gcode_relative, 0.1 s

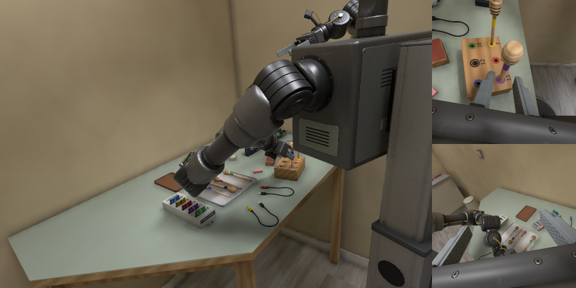R 394 -45 505, 33 88 -35, 93 -36 -4, 110. L 368 -18 113, 11 -76 -64, -99 -14 0, 30. Base. Camera -371 644 543, 85 -40 -34, -46 -88 -11

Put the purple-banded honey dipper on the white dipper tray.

T2 G91 G1 X0.8 Y-5.7 Z-4.1 A0.0 B0.0 C0.0 S23.0
